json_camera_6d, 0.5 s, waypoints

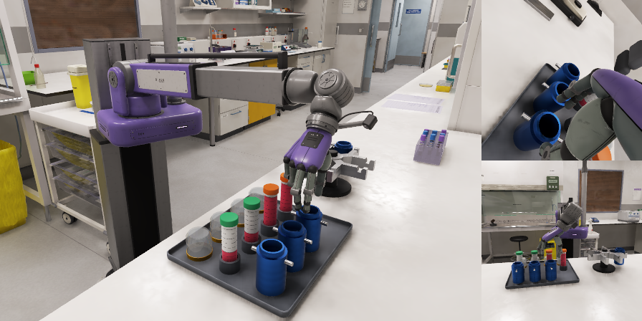R 141 75 707, 0 93 38, -57 31 -76, 60, tips 15 10 122, 23 85 123, 6 85 123, -9 32 78, -18 32 70. Base. Camera 454, 0 -93 -37
{"arm": {"position": [0.141, 0.075, 0.707], "rotation": [0.819, 0.219, -0.530, -0.574, 0.310, -0.758], "gripper": 0.060, "thumb": [0.015, 0.010, 0.122], "index": [0.023, 0.085, 0.123], "middle": [0.006, 0.085, 0.123], "ring": [-0.009, 0.032, 0.078], "little": [-0.018, 0.032, 0.070]}, "base": [0.000, 0.000, 0.000]}

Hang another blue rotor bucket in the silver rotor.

{"arm": {"position": [0.142, 0.108, 0.720], "rotation": [0.814, 0.221, -0.537, -0.581, 0.301, -0.756], "gripper": 0.060, "thumb": [0.015, 0.011, 0.122], "index": [0.023, 0.084, 0.123], "middle": [0.006, 0.084, 0.123], "ring": [-0.009, 0.031, 0.077], "little": [-0.018, 0.032, 0.070]}, "base": [0.000, 0.000, 0.000]}
